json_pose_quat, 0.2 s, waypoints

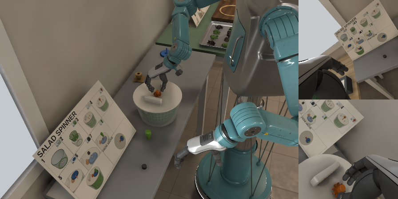R 445 58 161, 0 2 -100, 99 -11 -1, 27, tips 15 26 124, 24 68 125, 6 68 126. L 297 551 287, 0 0 -100, -100 0 0, 96, tips 15 12 123, 21 -106 124, 4 -106 125. Base. Camera 371 1077 1006, 8 -74 -66, -100 -6 -6
{"right": {"position": [0.445, 0.058, 0.161], "rotation": [0.010, -0.745, -0.667, -0.006], "gripper": 0.027, "thumb": [0.015, 0.026, 0.124], "index": [0.024, 0.068, 0.125], "middle": [0.006, 0.068, 0.126]}, "left": {"position": [0.297, 0.551, 0.287], "rotation": [0.000, 0.707, -0.707, 0.000], "gripper": 0.096, "thumb": [0.015, 0.012, 0.123], "index": [0.021, -0.106, 0.124], "middle": [0.004, -0.106, 0.125]}, "base": [0.000, 0.000, 0.000]}

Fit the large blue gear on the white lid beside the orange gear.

{"right": {"position": [0.444, 0.049, 0.179], "rotation": [0.000, -0.747, -0.665, -0.004], "gripper": 0.035, "thumb": [0.015, 0.020, 0.124], "index": [0.024, 0.073, 0.125], "middle": [0.006, 0.074, 0.126]}}
